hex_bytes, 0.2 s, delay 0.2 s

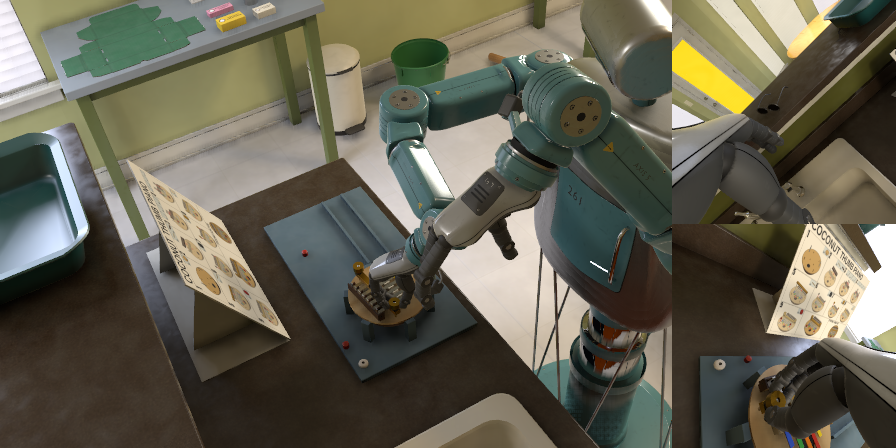R -21 1023 865, 2 100 -1, -93 2 37, 13, tips 15 30 124, 24 59 126, 6 57 124. L 73 612 552, 0 100 0, 89 0 45, 96, tips 15 12 123, 21 -106 124, 4 -106 125. Base. Camera 1137, -9 68 73, 99 13 0

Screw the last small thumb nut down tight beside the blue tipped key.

8057FB7FD80C7FFC96FEA800800800800800800800800800800800800800800800000800800800800800800800800800800800800
